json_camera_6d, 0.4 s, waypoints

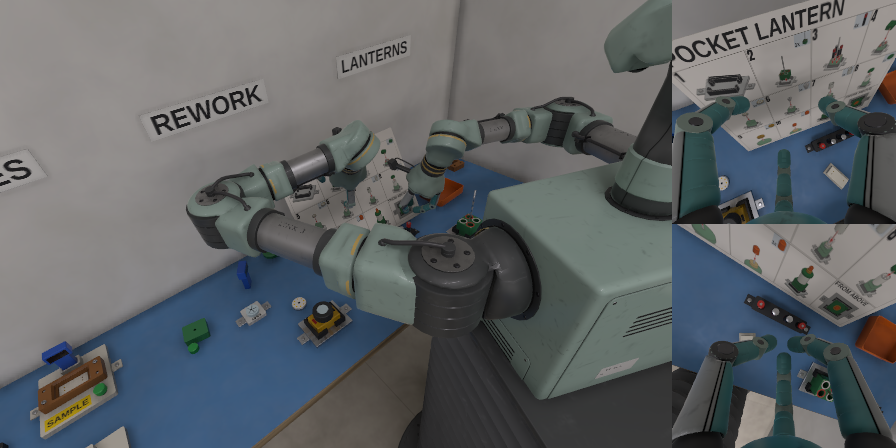R 205 -47 914, -14 56 82, 80 -42 43, 14, tips 0 -18 145, 12 7 145, -12 7 145. L 15 -104 883, -10 20 97, 70 -68 21, 87, tips 0 52 147, 45 -25 147, -45 -26 147. Base. Camera 717, -10 -77 -63
{"right": {"position": [0.205, -0.047, 0.914], "rotation": [-0.581, -0.716, 0.387, 0.801, -0.421, 0.425], "gripper": 0.014, "thumb": [0.000, -0.018, 0.145], "index": [0.012, 0.007, 0.145], "middle": [-0.012, 0.007, 0.145]}, "left": {"position": [0.015, -0.104, 0.883], "rotation": [-0.708, -0.702, 0.076, 0.699, -0.683, 0.211], "gripper": 0.087, "thumb": [0.000, 0.052, 0.147], "index": [0.045, -0.025, 0.147], "middle": [-0.045, -0.026, 0.147]}, "base": [0.000, 0.000, 0.000]}

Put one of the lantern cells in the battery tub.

{"right": {"position": [0.148, -0.009, 0.950], "rotation": [-0.608, -0.488, 0.626, 0.790, -0.443, 0.422], "gripper": 0.022, "thumb": [0.000, -0.019, 0.146], "index": [0.017, 0.010, 0.147], "middle": [-0.017, 0.010, 0.147]}, "left": {"position": [-0.073, -0.089, 0.879], "rotation": [-0.745, -0.667, -0.009, 0.634, -0.712, 0.302], "gripper": 0.088, "thumb": [0.000, 0.052, 0.147], "index": [0.045, -0.026, 0.147], "middle": [-0.045, -0.026, 0.146]}, "base": [0.000, 0.000, -0.001]}
